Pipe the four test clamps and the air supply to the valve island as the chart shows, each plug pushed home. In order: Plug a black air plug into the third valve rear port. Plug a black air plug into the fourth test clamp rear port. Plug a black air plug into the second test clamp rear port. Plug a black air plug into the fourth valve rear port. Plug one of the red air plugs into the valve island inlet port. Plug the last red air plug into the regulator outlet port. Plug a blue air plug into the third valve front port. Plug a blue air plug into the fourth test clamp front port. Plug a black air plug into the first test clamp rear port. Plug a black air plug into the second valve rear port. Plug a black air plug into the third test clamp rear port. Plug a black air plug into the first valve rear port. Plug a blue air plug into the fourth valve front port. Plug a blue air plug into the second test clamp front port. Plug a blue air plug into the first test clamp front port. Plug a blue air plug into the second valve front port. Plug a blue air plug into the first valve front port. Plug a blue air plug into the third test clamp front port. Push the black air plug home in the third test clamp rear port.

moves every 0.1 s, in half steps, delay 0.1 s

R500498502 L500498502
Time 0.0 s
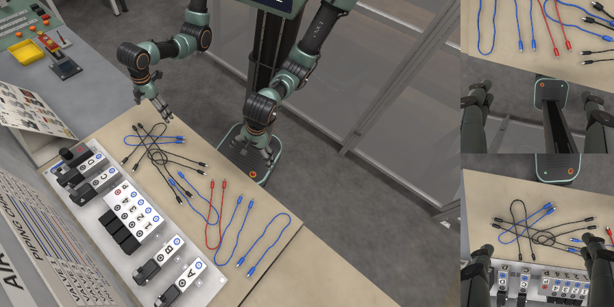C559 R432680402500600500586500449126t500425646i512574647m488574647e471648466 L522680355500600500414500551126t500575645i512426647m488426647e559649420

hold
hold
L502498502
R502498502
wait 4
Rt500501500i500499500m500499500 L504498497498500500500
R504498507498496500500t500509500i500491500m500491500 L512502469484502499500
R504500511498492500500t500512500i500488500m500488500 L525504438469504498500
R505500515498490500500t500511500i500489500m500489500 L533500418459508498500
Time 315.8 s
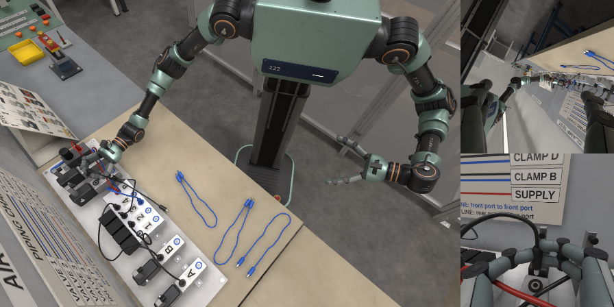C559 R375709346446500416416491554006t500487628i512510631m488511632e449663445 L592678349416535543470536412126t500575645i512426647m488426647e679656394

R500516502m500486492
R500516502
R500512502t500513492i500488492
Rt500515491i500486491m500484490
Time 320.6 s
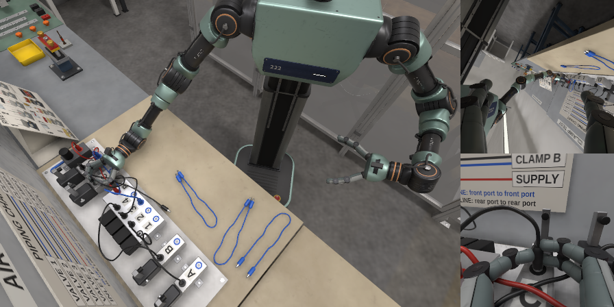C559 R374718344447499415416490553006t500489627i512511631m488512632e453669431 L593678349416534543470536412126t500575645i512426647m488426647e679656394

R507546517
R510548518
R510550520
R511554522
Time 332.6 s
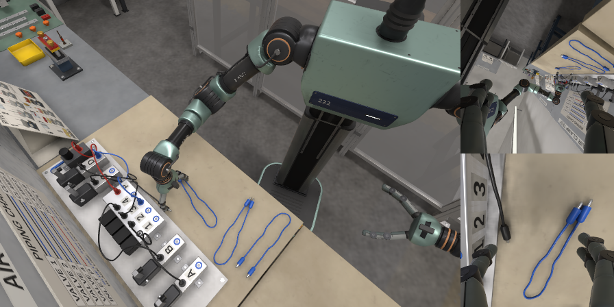C559 R451724337506600504545494589120t500431645i512568647m488568646e487666405 L615678306425535556455536418126t500575645i512426647m488426647e708656335

R489524504
R496520503503502504500
R498514502
R503510504500500500500
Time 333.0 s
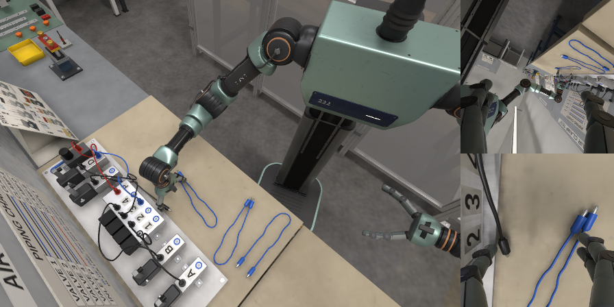C559 R449730338504600508548491587120t500431645i512568647m488568646e488667401 L615678306425535557455536418126t500575645i512426647m488426647e708656335

R506504509
R509502515
R507500515
R507500513
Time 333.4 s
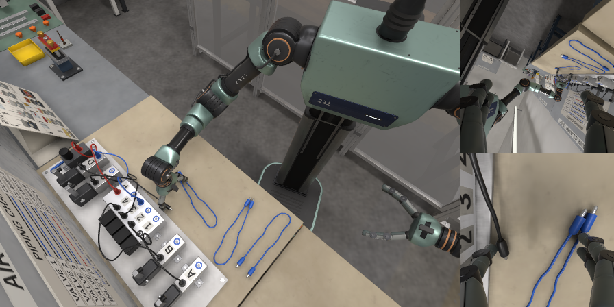C559 R450731339504600507548491587120t500431645i512568647m488568646e489668402 L615678306425535557455536418126t500575645i512426647m488426647e708656335

R506500509
R504502509
R504502509
R504502509
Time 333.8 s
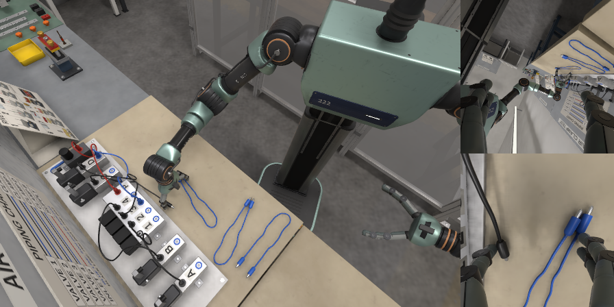C559 R451732341504600507548492587120t500431645i512568647m488568646e489668405 L615678306425535557455536418126t500575645i512426647m488426647e708656335

R506502509
R506502509
R506500509
R506500509
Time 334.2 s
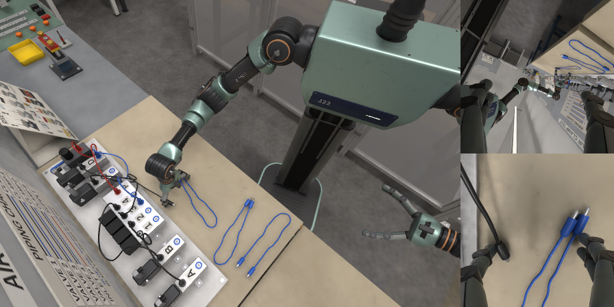C559 R452732343504600507548491587120t500431645i512568647m488568646e489668407 L615678306425535557455536418126t500575645i512426647m488426647e708656335

R506498509
R506498511
R506500511
R504500509
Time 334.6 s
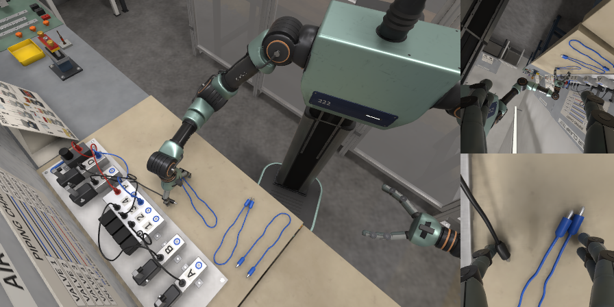C559 R453732344504600507548491587120t500431645i512568647m488568646e489667409 L615678306425535557455536418126t500575645i512426647m488426647e708656335

R504498509
R506498511
R506500511
R506500509
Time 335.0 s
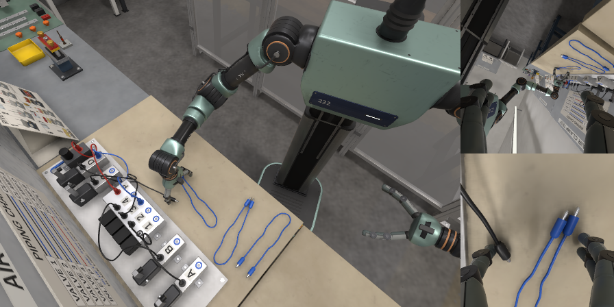C559 R454733346504600507548492587120t500431645i512568647m488568646e489667412 L615678306425535557455536418126t500575645i512426647m488426647e708656335

R506498509
R506498511
R504500511
R504496509
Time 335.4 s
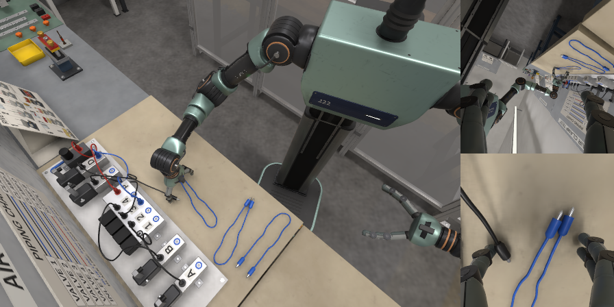C559 R455733348504600507548491587120t500431645i512568647m488568646e489666414 L615678306425535557455536418126t500575645i512426647m488426647e708656335

R503484504
R500474498t500506500i500496500m500495500
R496476489501500506500t500514500i500488500m500487500
R495484483502500510500i500488500
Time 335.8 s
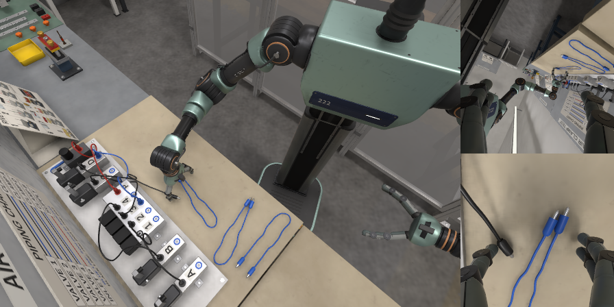C559 R455729348504600507548492587114t500434645i512566647m488565647e487665415 L615678306425535557455536418126t500575645i512426647m488426647e708656335

R496488478502500512500t500508500i500489500m500488500
R496490478502500512500t500504500i500488500m500488500
R495490476502500512500t500504500i500488500m500488499
R496488478502500512500t500505500i500488496m500488494
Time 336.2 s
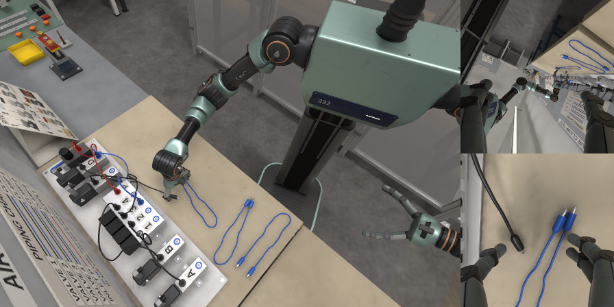C559 R453727343495599509549494587088t500445646i512550647m488549646e489667411 L615678306425535557455536418126t500575645i512426647m488426647e708656335

R496488478502500512500t500507500i500488490m500487488
R494488479502498512500t500509499i500487485m500487486
R494490479502498512500t500509495i500489488m500489490
R494490481502500512500t500509492i500490493m500490495
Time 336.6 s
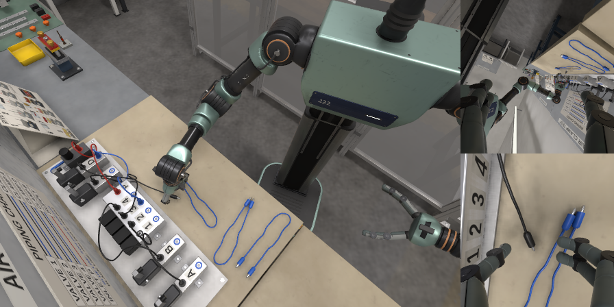C559 R452725338487599511549497587062t500454645i512533635m488532634e492670405 L615678306425535557455536418126t500575645i512426647m488426647e708656335

R498494490t500509489i500490498m500491499
Rt500512488i500494499m500494499
R500498502500500502500t500510492i500495500m500495500
Rt500508496i500496500
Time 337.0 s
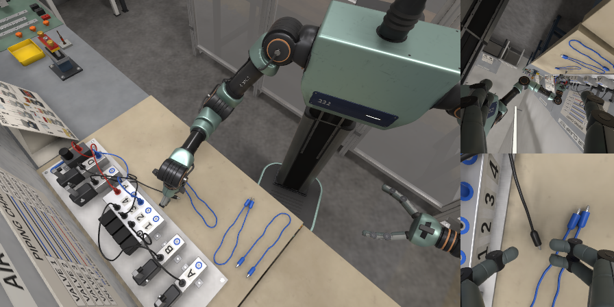C559 R451724336483598512549498587038t500468632i512523631m488523631e494672402 L615678306425535557455536418126t500575645i512426647m488426647e708656335

Rt500506499
Rt500505500
hold
Rt500505499i500498499m500497499
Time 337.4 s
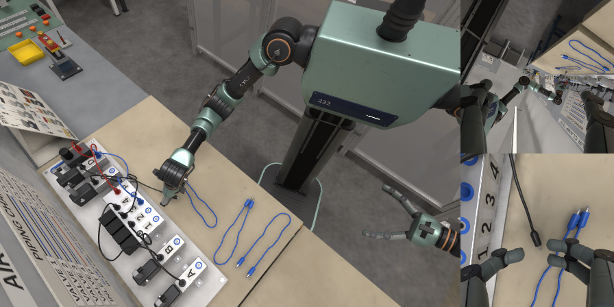C559 R451724336482598512549498587028t500475630i512520631m488521631e495672401 L615678306425535557455536418126t500575645i512426647m488426647e708656335

Rt500503500i500500499m500499500
Rt500502499i500498499m500498499
Rt500501500i500501500m500501500
Ri500501501
hold
R500500502500498500500
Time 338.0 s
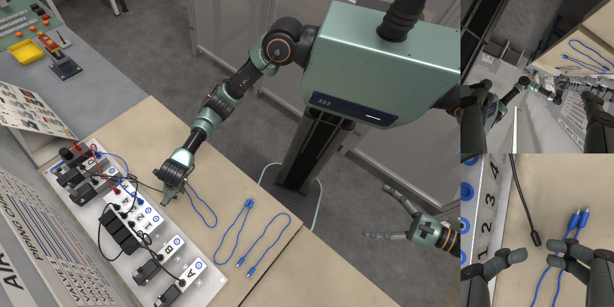C559 R451724336482598512549498587024t500479629i512520630m488520630e495672401 L615678306425535557455536418126t500575645i512426647m488426647e708656335

R496504503500488498500
R493508505500478498500
R491508506500474498500
R491510506499472496500
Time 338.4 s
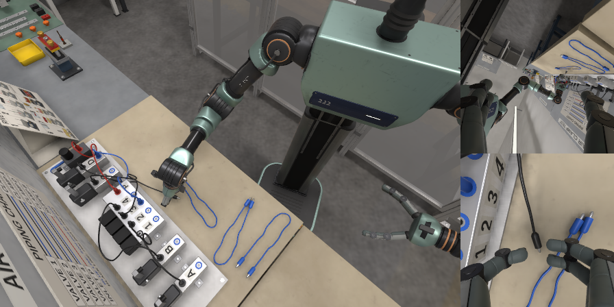C559 R450726337482598510540498592024t500479629i512520631m488520630e494672402 L615678306425534557455536418126t500575645i512426647m488426647e708656335

R489516506499470496500
R491522504500474498500
R494528503500484498500
R500528502
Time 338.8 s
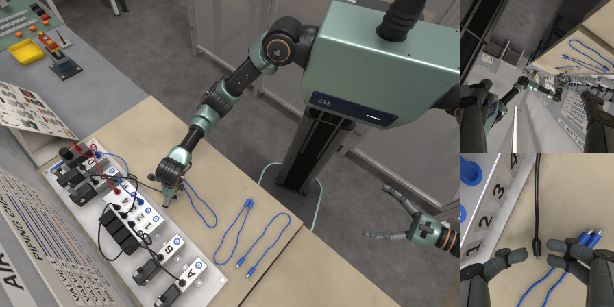C559 R448730337483598507521497598024t500479629i512520631m488520630e493671404 L615678306425535557455536418126t500575645i512426647m488426647e708656335

R502518502
hold
R500498502
hold
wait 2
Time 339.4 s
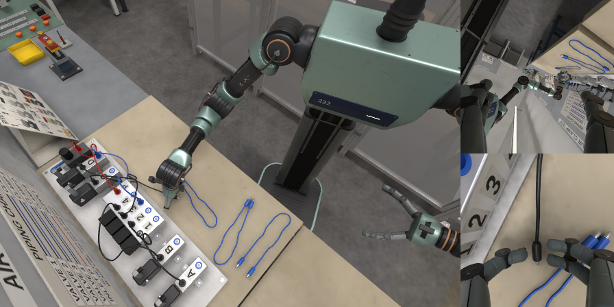C559 R448733337483598507520497598024t500479629i512520631m488520630e495672404 L615678306425535557455536418126t500575645i512426647m488426647e708656335

R500508502498500500500
R502518502
R502520502
R500516500
hold
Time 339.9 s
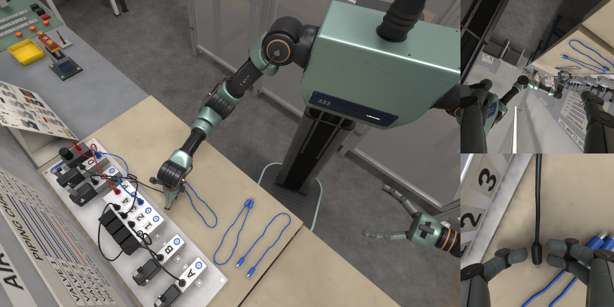C559 R448736337483598506520498598024t500479629i512520631m488520630e496673404 L615678306425535557455536418126t500575645i512426647m488426647e708656335

hold
hold
Rt500505500i500495500m500495500
hold
Ri500495500m500495500
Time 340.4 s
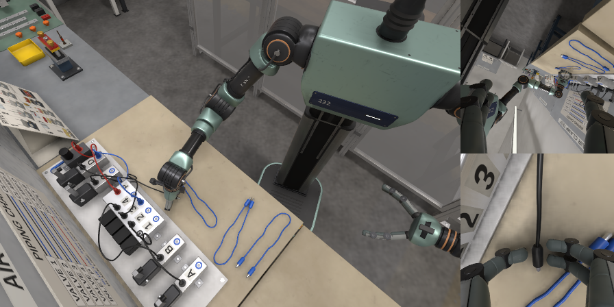C559 R448737337483598506520498598022t500480629i512519631m488519631e496673403 L615678306425535557455536418126t500575645i512426647m488426647e708656335

Rt500503500i500495500m500495500
Ri500495500m500495500
Rt500503500i500495500m500495500
Rt500499500i500499500m500499500
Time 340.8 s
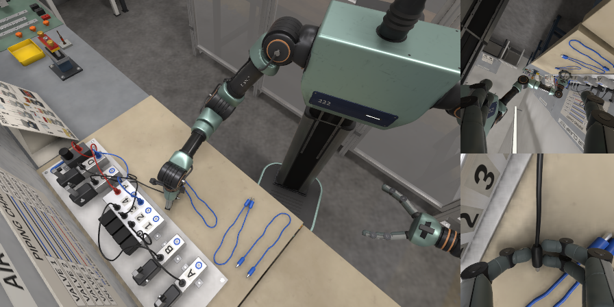C559 R448737337483598506520498598012t500484630i512513631m488513631e496673403 L615678306425535557455536418126t500575645i512426647m488426647e708656335

Rt500506496i500495497m500495497
Rt500513491i500489493m500490493
Rt500518487i500485490m500486490
Rt500516490m500486492
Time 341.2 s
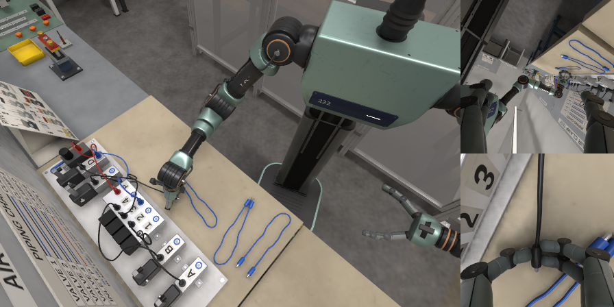C559 R448737337483598506520498598008t500486628i512511630m488511630e496673403 L615678306425535557455536418126t500575645i512426647m488426647e708656335

Rt500516490i500485491m500485492
hold
hold
R500478500495500495500
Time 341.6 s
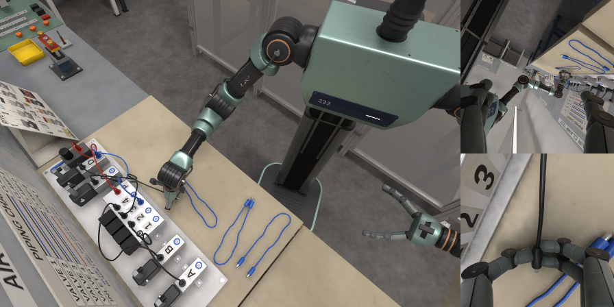C559 R448737337483598506520498598007t500487627i512511630m488511630e496673403 L615678306425535557455536418126t500575645i512426647m488426647e708656335

R498458498490500490500
R491444496480502483500
R488440492474506472500
R488438490470512463500
